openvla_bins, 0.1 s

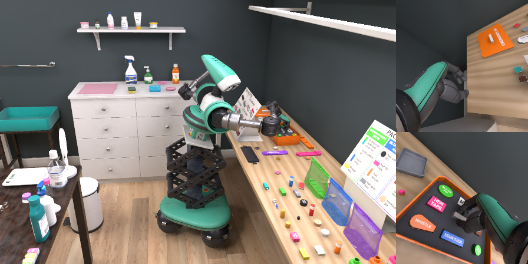R 595 -16 2201, 0 91 40, 98 -7 16, 8, tips 14 36 124, 23 59 125, 6 59 125, -10 43 56, -22 41 51. L 240 -373 2618, -1 91 42, -87 20 -46, 22, tips 15 -29 125, 24 -65 126, 7 -66 125, -10 -40 66, -21 -39 59. Base. Camera 953, 2 -91 -42

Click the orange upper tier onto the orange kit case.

127 130 129 128 128 128 0 128 128 128 128 128 128 128 128 128 128 128 128 128 128 128 128 128 128 128 128 128 59 128 128 128 128 128 128 128 128 128 128 128 128 128 128 128 128 128 128
